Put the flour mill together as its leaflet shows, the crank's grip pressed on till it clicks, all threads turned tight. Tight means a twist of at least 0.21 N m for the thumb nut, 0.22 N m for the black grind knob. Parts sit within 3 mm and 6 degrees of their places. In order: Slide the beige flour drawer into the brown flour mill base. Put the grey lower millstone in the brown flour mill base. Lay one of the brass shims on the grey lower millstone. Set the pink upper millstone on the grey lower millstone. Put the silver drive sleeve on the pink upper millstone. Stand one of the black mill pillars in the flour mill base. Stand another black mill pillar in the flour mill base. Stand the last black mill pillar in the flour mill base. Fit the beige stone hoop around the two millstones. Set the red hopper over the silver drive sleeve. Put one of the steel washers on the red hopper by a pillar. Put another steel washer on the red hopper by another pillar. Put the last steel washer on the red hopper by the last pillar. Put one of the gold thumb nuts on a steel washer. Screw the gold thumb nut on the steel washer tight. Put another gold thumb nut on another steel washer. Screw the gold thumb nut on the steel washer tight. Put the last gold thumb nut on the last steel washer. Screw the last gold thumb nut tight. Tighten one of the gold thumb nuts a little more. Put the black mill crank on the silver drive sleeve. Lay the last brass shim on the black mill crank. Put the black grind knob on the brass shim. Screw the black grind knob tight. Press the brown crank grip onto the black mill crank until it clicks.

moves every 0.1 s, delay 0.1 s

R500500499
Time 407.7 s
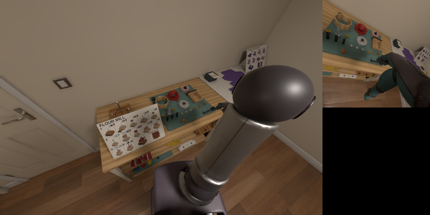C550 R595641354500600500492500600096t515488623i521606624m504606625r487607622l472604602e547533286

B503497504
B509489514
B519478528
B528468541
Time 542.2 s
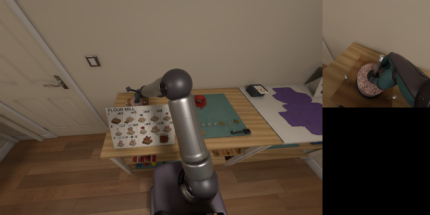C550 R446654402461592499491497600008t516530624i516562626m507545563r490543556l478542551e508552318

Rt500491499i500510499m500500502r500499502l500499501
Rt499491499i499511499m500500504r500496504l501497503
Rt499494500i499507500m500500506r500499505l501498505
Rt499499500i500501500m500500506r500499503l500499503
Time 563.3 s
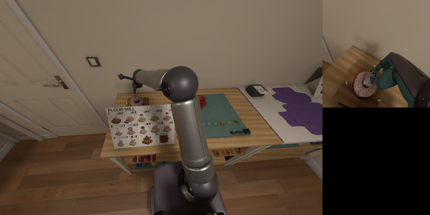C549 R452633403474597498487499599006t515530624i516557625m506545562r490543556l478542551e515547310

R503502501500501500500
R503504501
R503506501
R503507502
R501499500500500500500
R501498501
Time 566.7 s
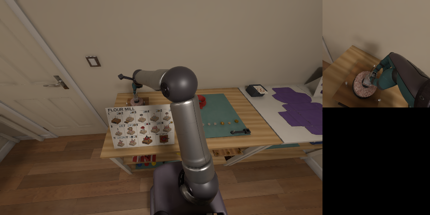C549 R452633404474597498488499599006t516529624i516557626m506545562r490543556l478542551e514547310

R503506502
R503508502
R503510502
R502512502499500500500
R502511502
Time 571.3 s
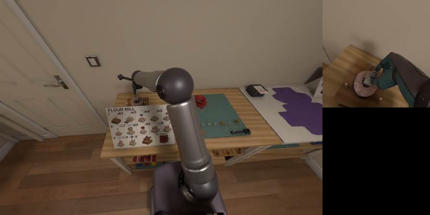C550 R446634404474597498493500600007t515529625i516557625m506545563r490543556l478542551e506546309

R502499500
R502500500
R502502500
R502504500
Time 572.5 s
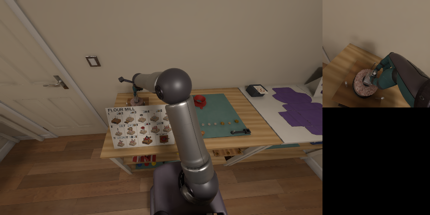C550 R446637403474597499494500600006t516530625i516558625m506545563r490543556l478542551e505547309

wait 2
Rt501515495i502488496
Rt500505499i500496499
Rt500499500i500501500
Rt500497500i500503500
Rt500495500i500505500
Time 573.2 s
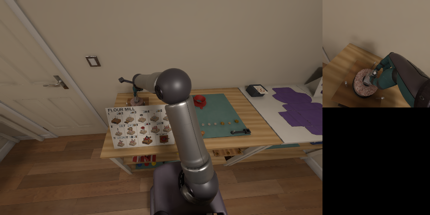C550 R446638403474597499494500600008t517529625i516559626m506545563r490543556l478542551e505547310

Rt499492499i499512499m500499505r500498504l500498504
Ri499510500m500499504r500499504l500499503
Rt499498500m500499508r500498507l501498506
R500498499t499501500m500500506l501500503
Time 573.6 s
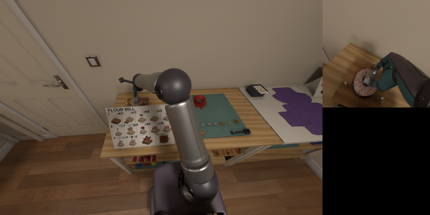C549 R452639403474597499494500600019t516522624i515569625m506544566r490541559l478540553e511548309

R500492499m500500506r500500504l500500503
R501485499i500499500m500499503r500500502l500500502
R501481499m500500502r500500502
R502481499m500500502
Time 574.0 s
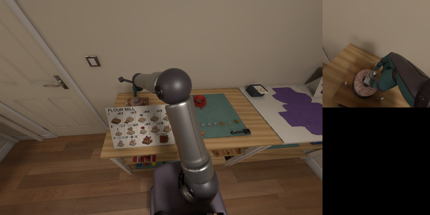C550 R446636403474597499494500600019t515523624i515571625m506543573r490541564l478540557e505546309

R501487499r500500502l501500501
hold
hold
Rl500499501
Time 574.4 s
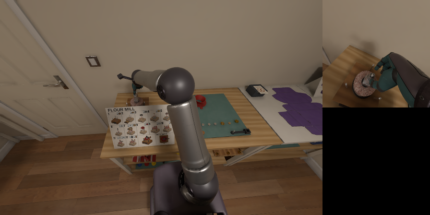C549 R452633403474597499494500600019t515523624i515570625m507543574r490541566l479540559e512546307

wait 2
Rt500499500i500502500
Rt499492502i501511502m499501511
Rt499480502i503522502m498513533
Rt500471499i506528499m497541547
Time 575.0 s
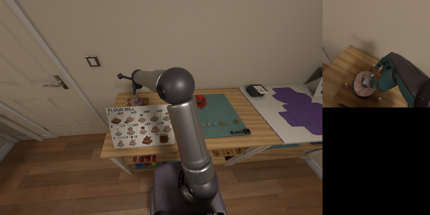C550 R446632403474597499494500600026t515519625i515577627m506543581r490541566l479539560e506545308

Rt501473497i506521498m499554539
Ri506515497m502549519
Rt500492498m503529503
Rm502513499
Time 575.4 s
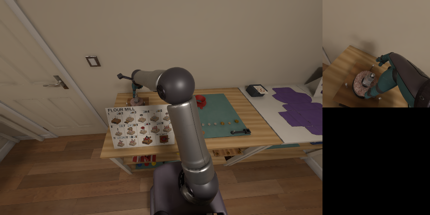C550 R446632403474597499494500600096t515488623i523605625m506601626r490541566l479539560e506545308

hold
hold
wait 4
R515502496500501499500t500510501i500495501m500494500
R530505493500502498500t500517501i500488501m500488500
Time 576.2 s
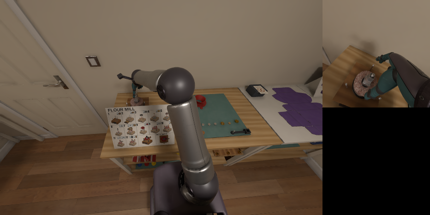C550 R446632403474597499494500600096t515488623i524606624m506606625r490541566l479539560e506545308

R548510490500503497500t500516501i500487501m500488500
R559512488500503497500t500513500i500489500m500488500
R565515487500503496500t500514500i500489500m500488500
R567515487500503496500t500514500i500489500m500488500
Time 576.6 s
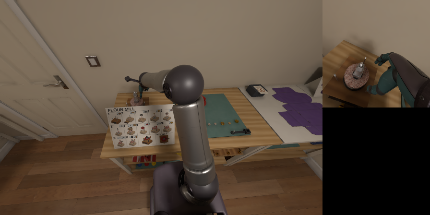C550 R461635401477597500497500600069t515507624i524591626m506591625r490541566l479539560e511542305

R568516486500503495500t500514500i500489500m500488500
R568516486500503495500t500510500i500489500m500488500
R568516486500503495500t500502500i500488500m500488500
R567515487500503495500t500501500i500494500m500495500
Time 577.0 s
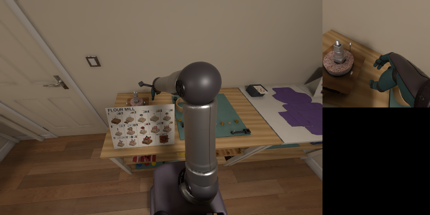C549 R489642396482598501501500600039t515522624i524577626m506576625r490541566l479539560e524540301

R567515487500503495500t500502500i500495500m500495500
R567516486499503496500i500498499m500499499r500500499
R567516484499503496500i500498500m500498500r500499500
R566516481500503496500t500504499i500496499m500497499r500500499l500500499
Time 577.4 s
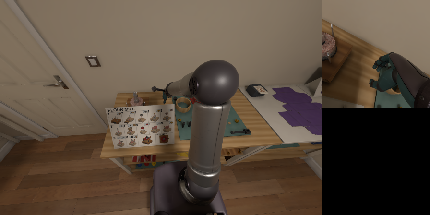C549 R510647392487599501504500600031t515524624i524570625m506570625r490541566l479539560e531538299

R564516476500503495500t500499500i500501500m500501500r500499500l501500500
R561516470500503495500t500499500i500501500m500500501
R557516464500503495500t500499501i500501501m500501501
R554515459500503496500
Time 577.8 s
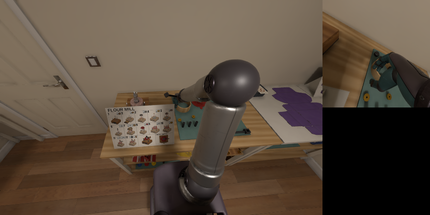C549 R531652385492600501507500600031t515524624i524570625m506570625r490540566l479539560e539536297

R550515453499503496500r500501500
R547515450499503496500
R543516450499503496500
R538518454499503496500
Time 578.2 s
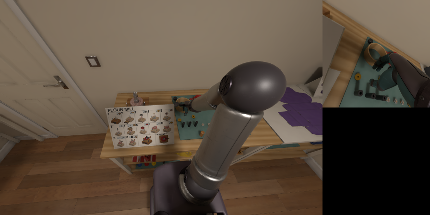C549 R547658370497600501511500599030t515525625i524569626m506570626r490540566l479539560e545535292

R527521466
R517522478
R508517490500500499500
hold
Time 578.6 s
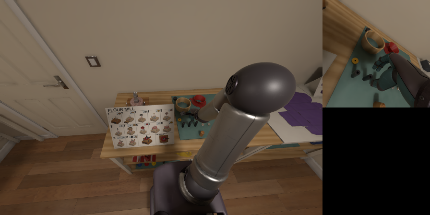C549 R556664360499600500513500599030t515525625i524569626m506570626r490540566l479539560e548535291

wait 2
R500499499
hold
R500504500
R500511500e496506516
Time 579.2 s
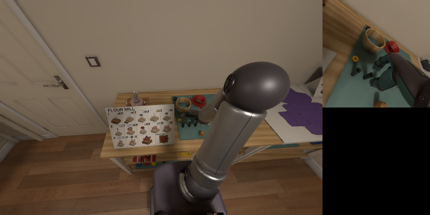C549 R556666359500600500513500599030t515525625i524569626m506570626r490540566l479539560e549535293

R500518501e496509523
R500519500e497510524
R500515500e499509519
R501509499e500505511
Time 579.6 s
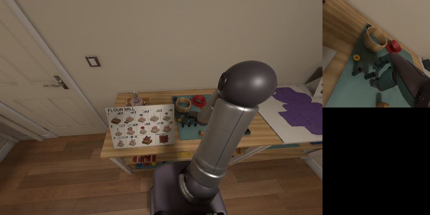C549 R556670360500600500513500599030t515525625i524569626m506570626r490540566l479539560e548538299

Re500502505
hold
Rt500507500i500493500m500494500
hold
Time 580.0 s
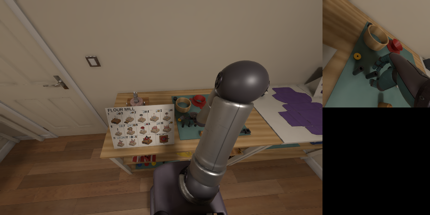C549 R556673360500600500513500599030t515525625i524569626m506570626r490540566l479539560e548539301

Ri500493500m500494500
Rt500506499i500493499m500494499
Rt500506500i500493500m500494500
Ri500494500m500494500
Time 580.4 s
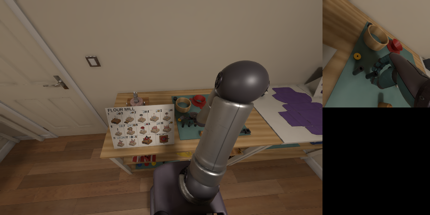C549 R556673360500600500513500599015t515532625i524561626m506563626r490540566l479539560e548539301

Rt500501500i500499500m500499500
Rt501506497i499497498m500498498r500500499l500500499
Rt501512495i499495497m500496497r500500497l500500498
Rt502515495i498493497m499494497l500500497
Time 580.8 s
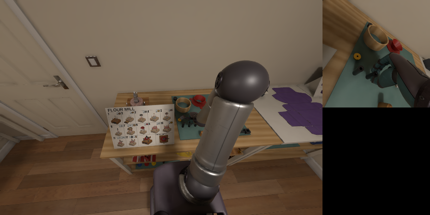C549 R556673360500600500513500599011t515533625i524558626m506560625r490540566l479539559e548539301

R500496499r500500497
R500491499m500494497r500500497l501501497
R500486499r500500497
R500484499i499492498r500500497l501501498
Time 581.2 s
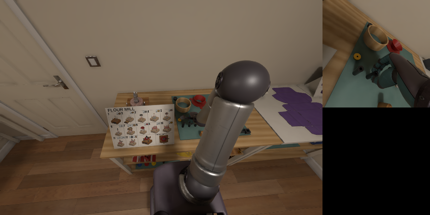C549 R556672360500600500513500599009t515535624i523558625m506560625r490540562l479539556e548538300

R500486499r500500497l500500498
R500491499
Rr500501497l500500498
R501498499
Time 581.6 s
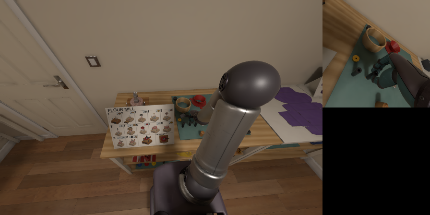C549 R556667360500600500513500599009t515535624i524557626m507560625r491540559l479540554e547536295

hold
Ri498493497m499494498r499501499l500501499
R500497499
R498485500
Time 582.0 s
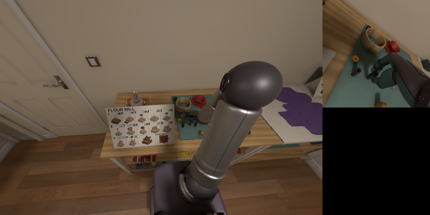C549 R556667360500600500513500599009t515535624i524557626m506560625r490541557l479540552e548536295

R495471503r500501499l500501499
R487458510500498500500
R478454517500497500500
R466460527500495500500
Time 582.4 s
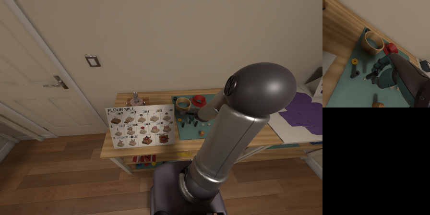C549 R555660361500600500512500599009t515535624i524558625m506559625r490542556l478542551e547533287

R457468535500494501500
R449477539500493501500
R445482540501492501500
R442485537501492501500
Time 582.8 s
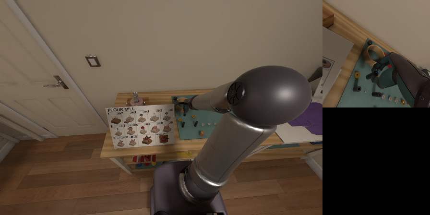C549 R543649371500600500506500600009t515535624i524558625m506559625r490542556l478542551e544532284

R439485533501492501500
R437485527501492501500
R434484522501492501500
R432484515501491501500
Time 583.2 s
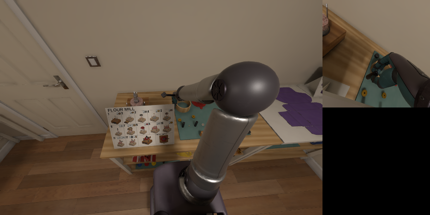C549 R523644382499600501497499600009t515535624i524558625m506559625r490542556l478542551e539534290

R431484510501491501500
R431485506500491501500
R431485504500492502500
R431485503500492502500
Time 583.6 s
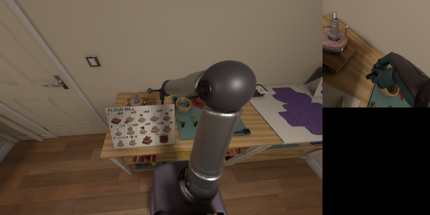C549 R501639387498600501487499599009t515535624i524558625m506559625r490542556l478542551e533535293

R431485503501492502500e484507513
R431484502501492501500
R431484502501492501500
R431484502500492501500
